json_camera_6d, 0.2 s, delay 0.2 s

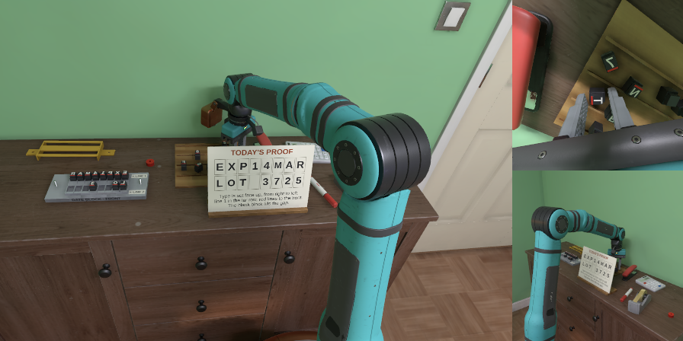R -61 -57 1158, -9 76 65, -59 48 -65, 31. Camera 745, 9 -76 -64
{"arm": {"position": [-0.061, -0.057, 1.158], "rotation": [0.804, 0.437, -0.403, -0.588, 0.484, -0.648], "gripper": 0.031}}

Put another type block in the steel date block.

{"arm": {"position": [-0.062, -0.053, 1.162], "rotation": [0.802, 0.439, -0.406, -0.591, 0.482, -0.647], "gripper": 0.031}}
